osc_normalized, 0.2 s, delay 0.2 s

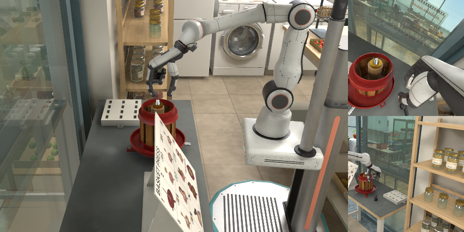R 561 93 202, -2 16 -99, 99 15 1, 28, tips 21 32 176, 22 100 178, 9 62 106, -14 57 93, -30 56 85. Base. Camera 389 1469 870, 7 -87 -49, -99 -10 2

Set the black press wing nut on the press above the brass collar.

[0.006, -0.156, -0.222, 0.039, 0.001, -0.011, 0.59, 0.000, 0.000, 0.000, 0.000, 0.000, 0.000, 0.000, 0.000, 0.000, 0.000, 0.000, 0.000, 0.000, 0.000, 0.000, 0.000, 0.000, 0.000]
